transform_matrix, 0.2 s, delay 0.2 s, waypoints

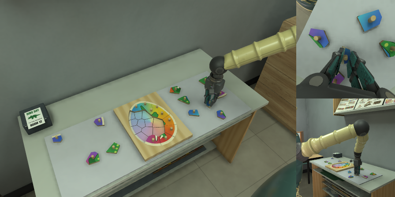R 594 -457 41, -1 0 -100, 100 7 -1, 20. Camera 215 369 944, 50 -48 -72, -71 -70 -2
matrix: -0.072 0.997 -0.006 0.594 0.997 0.072 0.004 -0.457 0.004 -0.006 -1.000 0.041; gripper: 0.020

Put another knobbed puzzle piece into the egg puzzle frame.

matrix: -0.078 0.997 -0.003 0.594 0.997 0.078 0.003 -0.456 0.003 -0.003 -1.000 0.038; gripper: 0.007
